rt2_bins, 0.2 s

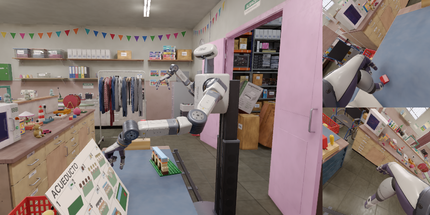R 340 -477 451, 0 0 -100, 100 0 0, 96, tips 15 -12 123, 21 106 124, 4 106 125, -13 107 122, -28 104 102. L 646 464 109, 0 -1 -100, -84 54 0, 26, tips 15 -18 124, 15 -75 125, 6 -44 74, -10 -40 66, -21 -39 60. Base. Camera 491 1399 522, -7 -99 -13, -100 7 0

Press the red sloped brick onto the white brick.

0 128 128 128 128 128 128 0 128 128 128 128 128 128 128 128 128 128 128 128 128 128 128 136 136 111 127 128 138 184 128 128 128 128 128 128 128 128 128 128 128 128 128 128 128 128 128 128
